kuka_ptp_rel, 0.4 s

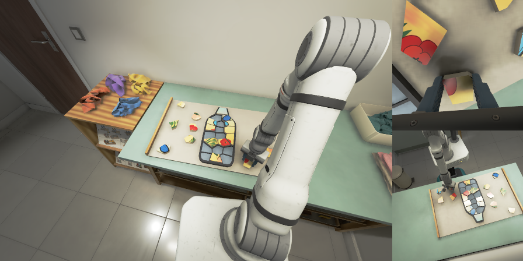R joints 14 29 141 1 10 21, 381 -77 32, 0 0 -100, -58 -82 0, 43. Torso joints 514. Base. Camera 0 156 739, 62 5 -79, 9 -100 0

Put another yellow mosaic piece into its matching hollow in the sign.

PTP_REL {A1 -2.19, A2 -4.90, A3 -1.56, A4 -0.42, A5 6.44, A6 -4.81}
GRIP(26.3)
